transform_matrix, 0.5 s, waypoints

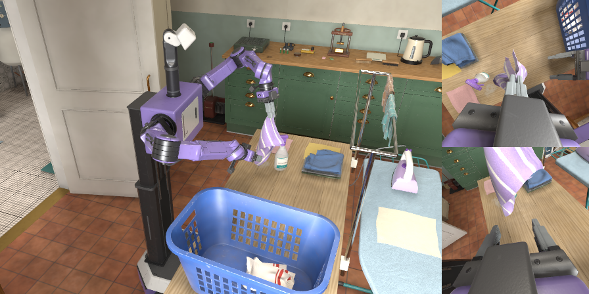R 445 -41 1097, 23 78 -58, 96 -28 0, 69. L 493 110 1242, 27 -20 -94, -59 -81 0, 3. Base. Camera 761 -1435 2032, -27 80 -53, 95 31 -1
right matrix: 0.159 0.960 0.229 0.445 0.554 -0.278 0.785 -0.041 0.817 0.002 -0.576 1.097; gripper: 0.069
left matrix: 0.759 -0.590 0.275 0.493 -0.554 -0.808 -0.202 0.110 0.341 0.001 -0.940 1.242; gripper: 0.003
base: 0.000 0.000 0.000

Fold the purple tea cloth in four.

right matrix: 0.159 0.960 0.229 0.446 0.554 -0.278 0.785 -0.041 0.817 0.002 -0.576 1.097
left matrix: 0.760 -0.590 0.275 0.493 -0.554 -0.808 -0.202 0.110 0.341 0.001 -0.940 1.242; gripper: 0.006
